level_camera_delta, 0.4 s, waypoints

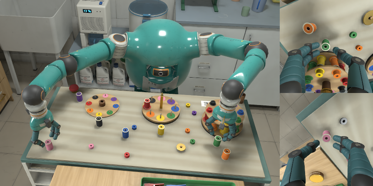R -355 849 696, 0 100 0, 57 0 82, 35, tips 0 -27 145, 12 25 147, -12 25 147. L 325 844 725, -1 100 0, -90 0 43, 34, tips 0 26 145, 12 -26 146, -12 -25 146. Base. Camera 920, 1 65 76, 100 -1 0

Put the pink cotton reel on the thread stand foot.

R494510503500500500496t500503500i500497500m500497500 L500500500t500500500i500500500m500500500 B500500500
